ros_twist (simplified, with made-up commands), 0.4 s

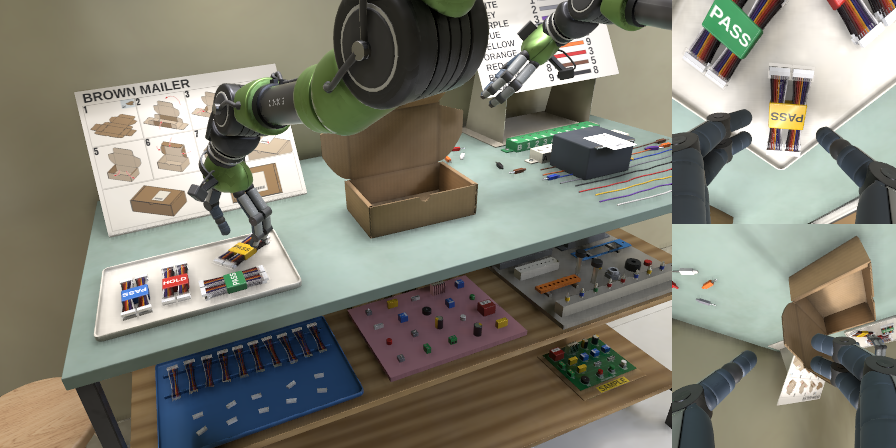R 575 -145 205, 38 58 -72, -83 55 1, 50, tips 0 -35 145, 12 34 147, -12 32 146. L 536 388 49, 4 -4 -100, 79 62 0, 60, tips 0 39 146, 12 -38 146, -12 -38 147. Base. Camera -229 453 443, 84 -27 -47, -34 -94 -8

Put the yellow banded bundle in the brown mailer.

right_twist: {linear: {x: 0.000, y: 0.000, z: 0.000}, angular: {x: 0.00, y: 0.00, z: 0.00}}
right_gripper: {position: 0.050}
right_thumb: {thumb_x: 0.000, thumb_y: 0.000, thumb_z: 0.000}
right_index: {index_x: 0.000, index_y: 0.000, index_z: 0.000}
right_middle: {middle_x: 0.000, middle_y: 0.000, middle_z: 0.000}
left_twist: {linear: {x: 0.003, y: 0.008, z: -0.044}, angular: {x: 0.00, y: 0.00, z: 0.07}}
left_gripper: {position: 0.041}
left_thumb: {thumb_x: 0.000, thumb_y: -0.030, thumb_z: 0.000}
left_index: {index_x: 0.000, index_y: 0.031, index_z: 0.000}
left_middle: {middle_x: 0.000, middle_y: 0.031, middle_z: 0.000}
cmd_vel: {linear: {x: 0.000, y: 0.000}, angular: {z: 0.000}}
